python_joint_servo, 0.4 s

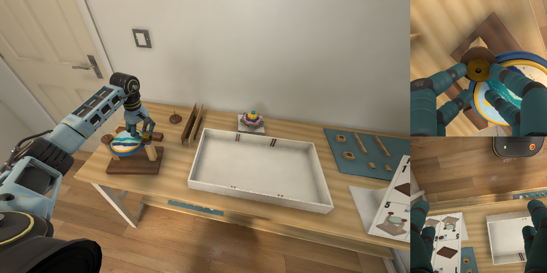R joints -32 83 61 131 -75 115 129, 308 -360 371, 0 0 -100, 0 100 0, 112, tips 19 -66 131, 19 66 131, -19 66 131, -19 -66 131. L joints 46 54 -34 74 -119 100 162, 516 443 180, 0 0 -100, -92 40 0, 23, tips 19 19 132, 19 -21 132, -19 -15 131, -19 16 131. Torso joints 779. Base. Head 20 46. Camera 128 28 681, 65 24 -72, 34 -94 0
right.servo_j([-0.550, 1.456, 1.057, 2.282, -1.301, 2.013, 2.257])
right.gripper.move(0.112)
right.move_thumb(0.019, -0.066, 0.131)
right.move_index(0.019, 0.066, 0.131)
right.move_middle(-0.019, 0.066, 0.131)
right.move_ring(-0.019, -0.066, 0.131)
left.servo_j([0.801, 0.939, -0.585, 1.299, -2.070, 1.738, 2.826])
left.gripper.move(0.023)
left.move_thumb(0.019, 0.019, 0.132)
left.move_index(0.019, -0.021, 0.132)
left.move_middle(-0.019, -0.015, 0.131)
left.move_ring(-0.019, 0.016, 0.131)
torso.move(0.779)
base.move(0.000, 0.000, 0.000)
head.move(0.350, 0.798)

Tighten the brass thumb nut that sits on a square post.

right.servo_j([-0.550, 1.454, 1.058, 2.283, -1.302, 2.013, 2.257])
left.servo_j([0.823, 0.935, -0.614, 1.286, -2.063, 1.731, 2.630])
left.gripper.move(0.005)
left.move_thumb(0.019, -0.005, 0.119)
left.move_index(0.019, 0.016, 0.111)
left.move_middle(-0.019, 0.016, 0.112)
left.move_ring(-0.019, -0.015, 0.113)
head.move(0.348, 0.799)
